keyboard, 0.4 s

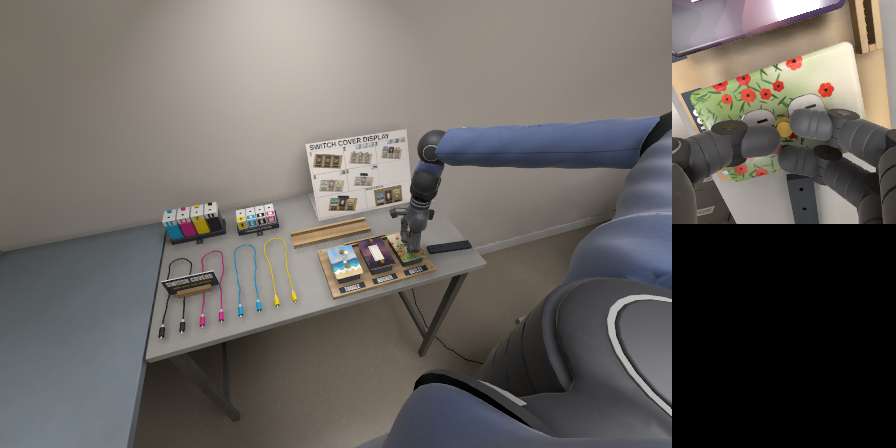R 247 716 657, -1 100 0, 5 0 100, 1, tips 0 -14 158, 15 13 160, -15 6 158. Base. Head -32 43. Camera 1635, 0 69 73, 100 0 0

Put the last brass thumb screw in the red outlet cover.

> r1 s1 e8 x1
